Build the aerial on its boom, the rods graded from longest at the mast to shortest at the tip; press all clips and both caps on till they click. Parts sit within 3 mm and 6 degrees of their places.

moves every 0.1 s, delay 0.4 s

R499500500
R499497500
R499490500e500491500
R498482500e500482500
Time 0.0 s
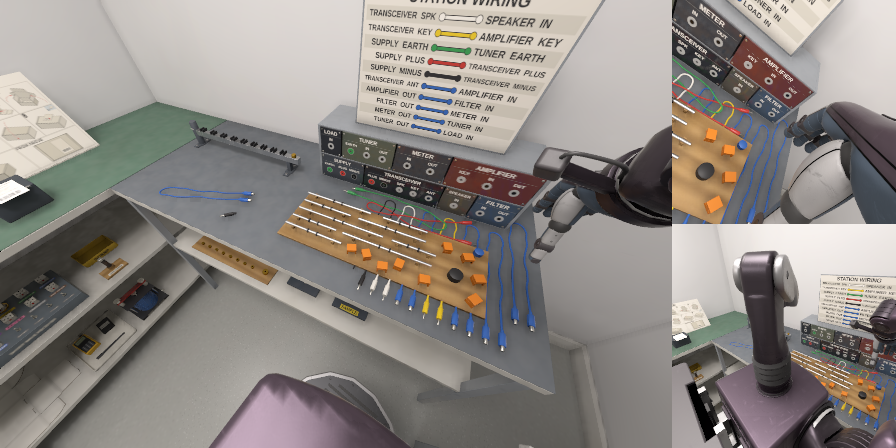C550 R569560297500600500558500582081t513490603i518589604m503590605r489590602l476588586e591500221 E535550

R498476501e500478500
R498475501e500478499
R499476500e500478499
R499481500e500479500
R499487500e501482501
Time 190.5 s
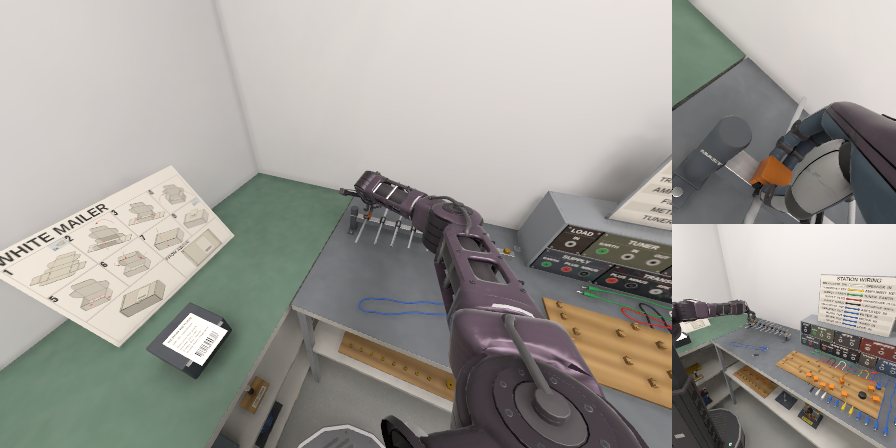C542 R529628405500600500538500593018t512524604i520555605m505554605r491535547l482535543e552572324 E472542

Rt500498500i500502500m500502500
Rt500496500i500504500m500504500
hold
Ri500502500m500502500
hold
Rm500501500r500500501l500499502
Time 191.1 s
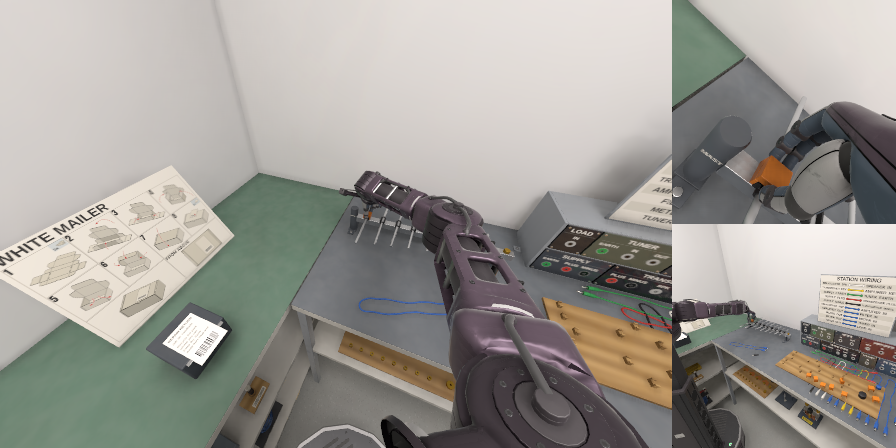C542 R529628405500600500538500593021t512522605i520556606m505556605r491535547l482535543e552572324 E472542

R500496498r500499505l500499504
R500490498r500499504l501498504
R500487499l500500502
R499491499r500500502l501499502
hold
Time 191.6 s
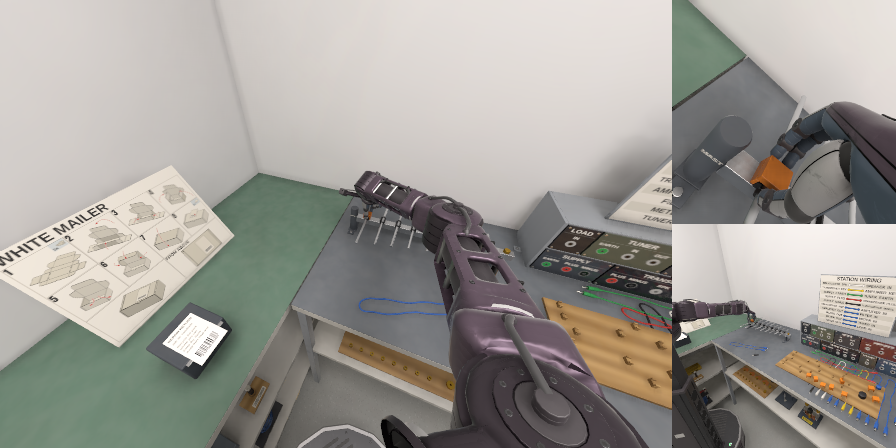C542 R529628405500600500538500593027t512520604i520559606m505559605r491535548l482534544e552572324 E472542

Rr500500502l501499502
Rt500505500i500494500m500494500r500500503l500500502
hold
R500498498t500505500i500494500m500494500
Rt500504500i500494500m500494500
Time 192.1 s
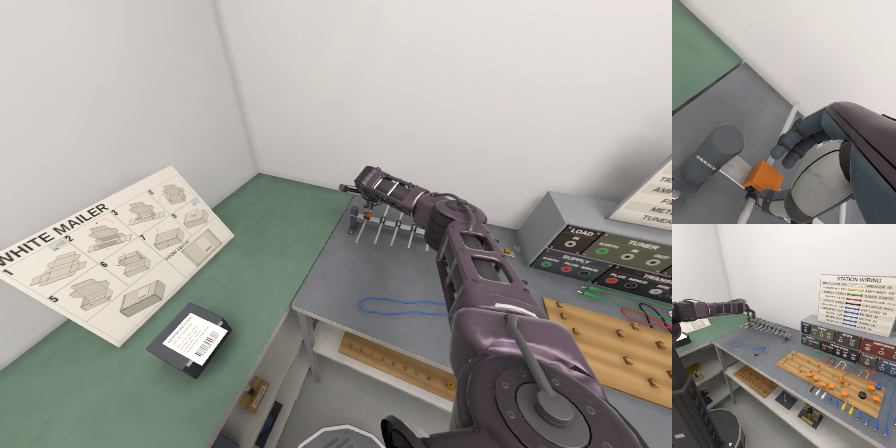C542 R529625405500600500538500593027t512519604i520559606m505559605r492534553l482532548e553571324 E472542

Rt500504500i500494500m500494500
Rt500504500i500493500m500494500
Rt500505500i500493500m500494500
Rt500505500i500494499m500494499
Rt500505500
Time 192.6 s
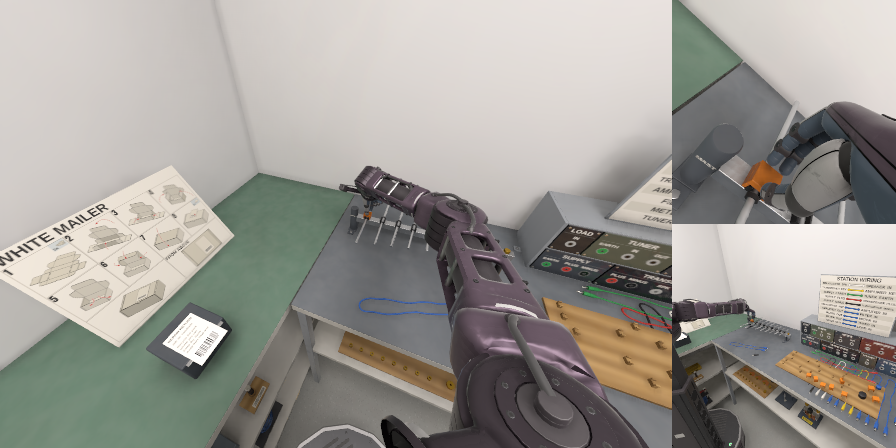C542 R529625405500600500538500593012t512526605i520550606m505551606r492534555l482532550e554571324 E472542

Rt500505500
R500500499t500505500m500499500
R500502499t500504498i499498499m500498499
R499504498t501509496i498495498m499495498r500500497l500500498
R499505498t501505498i499497499m500497499l501500498
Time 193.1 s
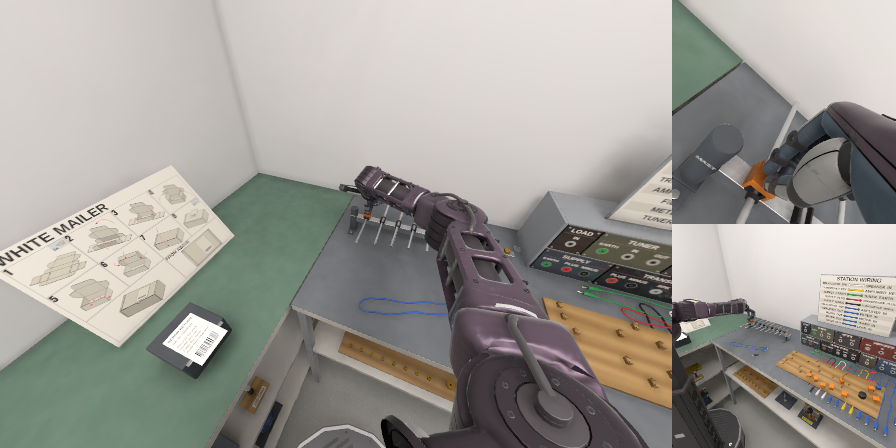C542 R529625405500600500538500593000t513532605i520542605m505543605r492534555l482532550e554571324 E472542

R500507499t501506498m500497499l501500498
R500509499t501508497i499496499m500496498r500500498l501500498
R500512499r500500498
R500514500r500500498l500500498
R500516500r500500498l500500498
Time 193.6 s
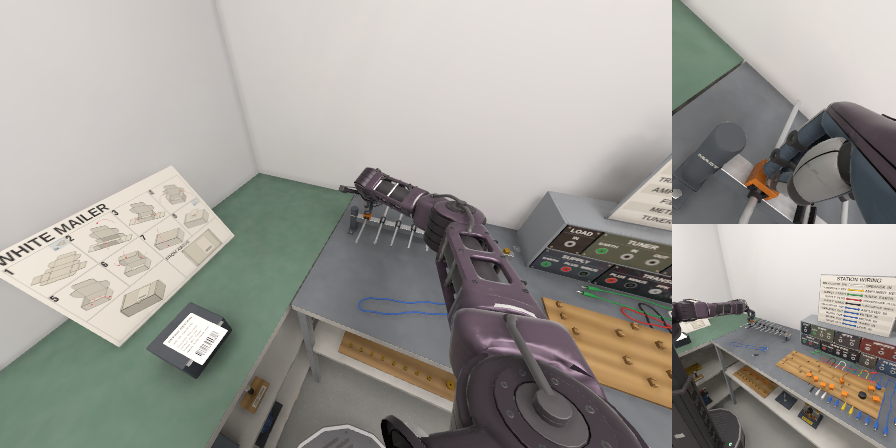C542 R529626405500600501538500593000t512535604i520541605m505541605r492534553l482532548e553572325 E472542

R500516500r500500498
R500516500r500500498l500501498
hold
hold
R500501500r500501499l500501499
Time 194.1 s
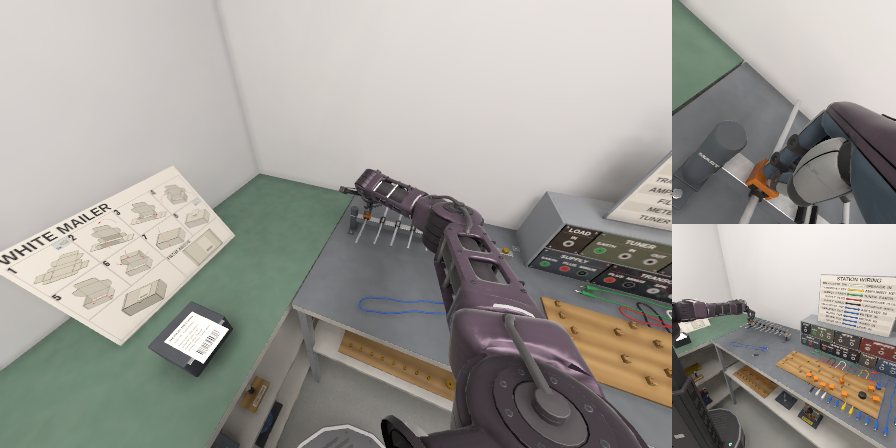C542 R529626407499600501538499593000t512535604i520540605m505541604r492534550l482533545e553572326 E472542

R500488500498499498500
R503477497498491495500
R506473490498482491500t501508498i499497499l500501500
R508482485498475487500t501501499i500503500m500503500r500500501l500500501e523487494
R510494484498472484500t500490501i501514502m501514501r500500503l500499502e524491491
R510499485499471483500t500482501i501521501m501520501r500499507l501498505e524494490
